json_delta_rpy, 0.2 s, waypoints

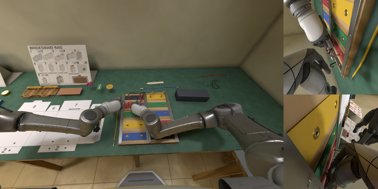R 566 -10 34, 84 -25 -48, 29 96 0, 0, tips 18 43 123, 19 59 124, 7 49 68, -11 46 60. L 561 147 82, 86 17 -49, -19 98 0, 20, tips 16 -25 122, 17 -76 123, 7 -47 80, -11 -43 71. Base. Head -2 49. Camera 133 -2 629, 66 -3 -75, -4 -100 0

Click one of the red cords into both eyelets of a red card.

{"right": {"position": {"x": -5.4, "y": 0.8, "z": 6.0}, "rotation": {"roll": 0.0, "pitch": 0.1, "yaw": 0.0}, "thumb": {"thumb_x": 0.1, "thumb_y": -0.6, "thumb_z": -0.1}, "index": {"index_x": -0.2, "index_y": 0.8, "index_z": -0.1}, "middle": {"middle_x": -0.1, "middle_y": 0.0, "middle_z": -0.1}, "ring": {"ring_x": 0.0, "ring_y": 0.0, "ring_z": -0.1}}, "left": {"position": {"x": 0.0, "y": 0.0, "z": 0.1}, "thumb": {"thumb_x": 0.5, "thumb_y": -0.3, "thumb_z": 0.2}, "index": {"index_x": 0.1, "index_y": 0.5, "index_z": 0.1}, "middle": {"middle_x": 0.0, "middle_y": -0.1, "middle_z": -0.1}, "ring": {"ring_x": 0.0, "ring_y": 0.0, "ring_z": 0.1}}}
